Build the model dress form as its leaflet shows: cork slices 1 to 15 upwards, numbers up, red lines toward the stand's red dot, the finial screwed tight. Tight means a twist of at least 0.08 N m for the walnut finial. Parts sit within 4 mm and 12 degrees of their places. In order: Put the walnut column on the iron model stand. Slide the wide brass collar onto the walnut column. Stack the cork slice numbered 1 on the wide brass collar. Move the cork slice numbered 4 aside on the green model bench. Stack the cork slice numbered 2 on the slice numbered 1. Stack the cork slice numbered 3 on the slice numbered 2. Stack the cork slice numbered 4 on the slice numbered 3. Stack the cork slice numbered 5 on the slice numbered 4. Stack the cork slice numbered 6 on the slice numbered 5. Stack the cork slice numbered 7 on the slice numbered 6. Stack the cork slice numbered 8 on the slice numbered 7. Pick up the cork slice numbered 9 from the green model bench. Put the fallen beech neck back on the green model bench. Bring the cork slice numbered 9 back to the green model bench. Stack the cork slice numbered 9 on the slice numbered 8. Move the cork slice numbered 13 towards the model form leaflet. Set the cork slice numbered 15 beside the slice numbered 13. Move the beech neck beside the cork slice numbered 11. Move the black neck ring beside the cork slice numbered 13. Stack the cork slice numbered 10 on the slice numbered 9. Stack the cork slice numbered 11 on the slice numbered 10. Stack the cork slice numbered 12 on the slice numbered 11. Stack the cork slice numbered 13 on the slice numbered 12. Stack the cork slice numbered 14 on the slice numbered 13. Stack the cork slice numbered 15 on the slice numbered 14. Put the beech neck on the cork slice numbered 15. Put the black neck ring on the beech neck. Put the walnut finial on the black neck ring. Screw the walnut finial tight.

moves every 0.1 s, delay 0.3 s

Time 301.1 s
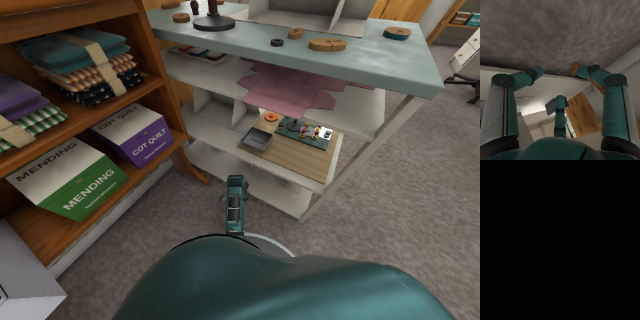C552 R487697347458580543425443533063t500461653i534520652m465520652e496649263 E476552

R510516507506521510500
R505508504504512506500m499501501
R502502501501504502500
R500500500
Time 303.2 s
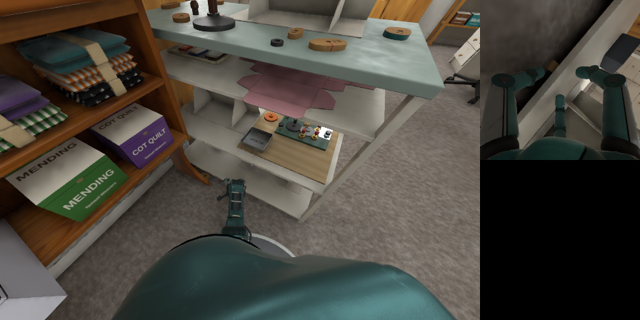C552 R491718373491563577508423564059t500462652i533519652m467519652e496643279 E476552

hold
hold
hold
hold
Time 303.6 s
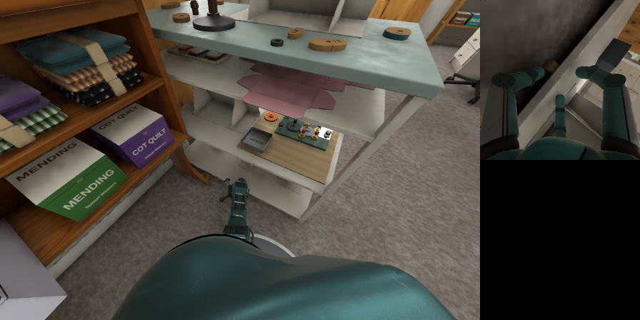C552 R491719374486559580505420560059t500462652i533519652m467519652e497643279 E476552

R501500502501500501500
R503500505502499501500
R505500507503499501500
R506500508504499501500
R506501508505499501500
R506500509506500501500
R505500509505501501500
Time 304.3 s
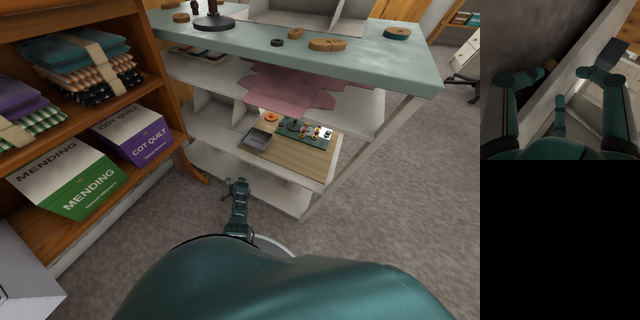C552 R493719377484556581505418557059t500462652i533519652m467519652e498642282 E476552

R504500508503502500500
R502499508502502500500
R500499507502502500500
R497500505
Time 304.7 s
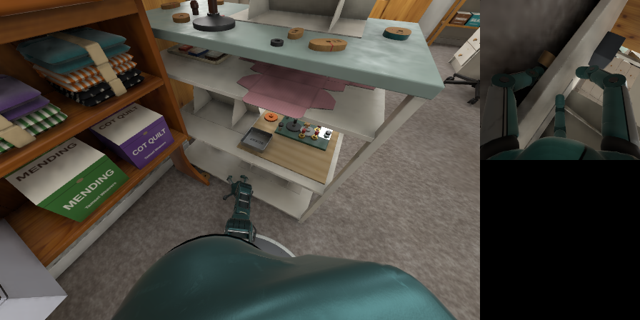C552 R495719380483550585506414551059t500462652i533519652m467519652e500641284 E476552

R495501504500501500500
R493500503
R492500501499499500500
R492500500
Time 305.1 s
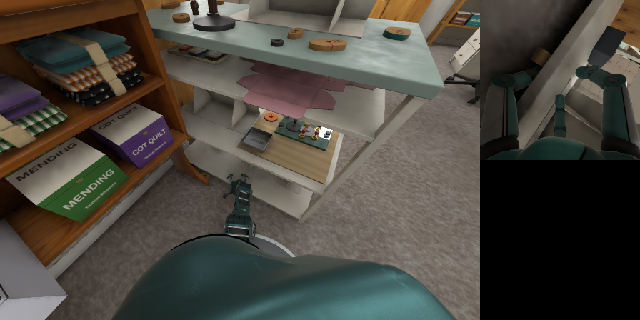C552 R495718383486548587508413549059t500462652i533519652m467519652e499638288 E476552

R492500499499499500500
R491500498499498500500
R490500498499498500500
R490500497499498500500
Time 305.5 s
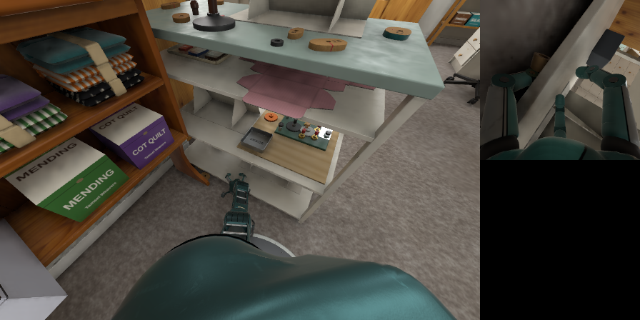C552 R492718384485548586507413550059t500462652i533519652m467519652e498638288 E476552

R491500497498498500500
R491500497498497500500
R491499497499497499500
R492500496499497499500
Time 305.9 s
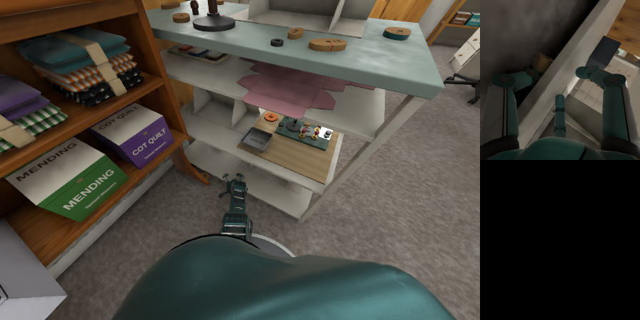C552 R488718383483550585506414551059t500462652i533519652m467519652e497639287 E476552

R495500498499498500500
R497500499
hold
hold
